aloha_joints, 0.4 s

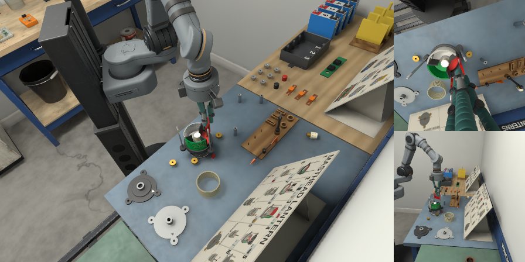R joints 10 67 17 114 -15 57 121, 290 -332 996, 1 0 -100, 54 84 0, 10. Torso joints 775. Base. Camera 193 -894 1667, 6 62 -78, 96 -25 -12
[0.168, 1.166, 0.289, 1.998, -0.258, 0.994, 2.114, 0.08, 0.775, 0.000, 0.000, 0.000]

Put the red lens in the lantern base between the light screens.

[0.149, 1.175, 0.345, 2.016, -0.246, 0.911, 2.156, 0.00, 0.775, 0.000, 0.000, 0.000]
